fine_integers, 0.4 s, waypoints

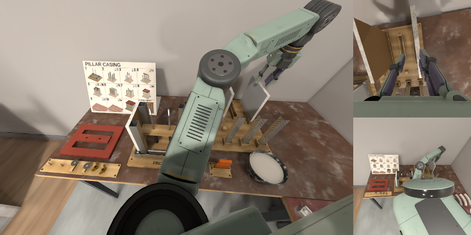R 601 -568 237, 23 -9 -97, -50 -86 -4, 34. Base. Head -17 47. Camera 232 -24 529, 65 -20 -73, -30 -95 0
60131,-56808,23730,29844,-8178,3811,3441,0,0,0,-3021,8187

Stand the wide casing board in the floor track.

60602,-58902,23545,30068,-5783,4186,3441,-5,17,-1,-3022,8185
